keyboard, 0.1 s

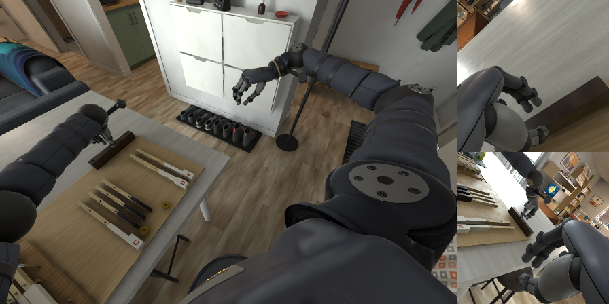R 51 368 522, -42 90 -10, -88 -43 -19, 15, tips 15 32 124, 24 61 126, 6 62 125, -10 40 66, -22 39 60. L -487 519 454, -3 100 2, 88 3 -48, 27, tips 15 -26 124, 23 -68 125, 6 -68 125, -10 -40 66, -21 -39 59. Base. Camera 1499, 0 79 62, 100 0 0

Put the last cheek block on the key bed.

L> f3 q1
